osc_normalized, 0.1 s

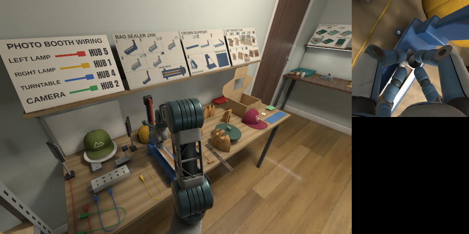R 499 -372 122, 35 -11 -93, -45 -89 -7, 26, tips 0 -22 157, 22 0 158, 0 22 158, -22 0 158. Base. Head -52 33. Camera -6 93 750, 51 -66 -55, -79 -61 0

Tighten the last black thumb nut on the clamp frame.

[0.002, -0.005, 0.000, -0.035, 0.044, 0.139, 0.62, 0.000, -0.022, 0.001, 0.034, 0.000, 0.001, 0.000, 0.027, 0.001, -0.026, 0.000, 0.000, 0.000, 0.000, 0.000, 0.000, 0.000]
